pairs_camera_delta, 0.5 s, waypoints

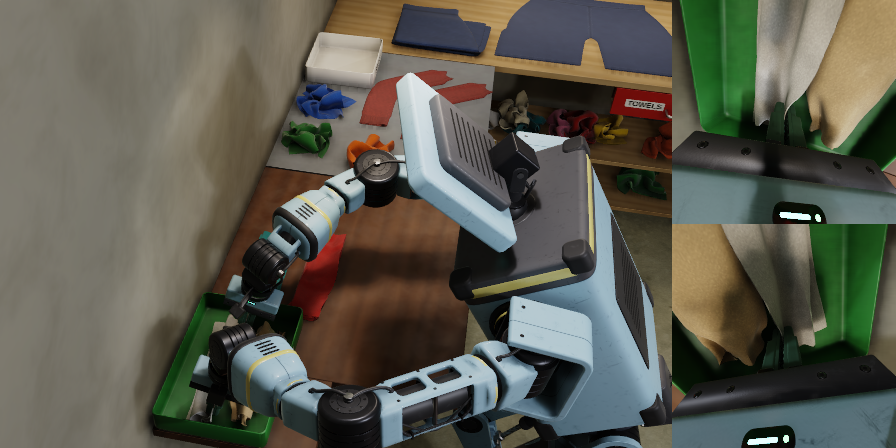R -197 220 1792, -28 70 66, -94 -34 -4, 3. L -239 358 1634, -27 67 69, 94 34 4, 3. Base. Camera 1387, 3 -75 -67

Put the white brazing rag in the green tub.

R: position x=-12 y=-2 z=+1 rotation rx=-0.4 ry=+1.4 rz=-1.6 grip=-2 | L: position x=-12 y=-1 z=+2 rotation rx=-0.3 ry=+1.2 rz=-2.0 grip=-2 | base forward=+0 left=+0 turn_left=+0.0
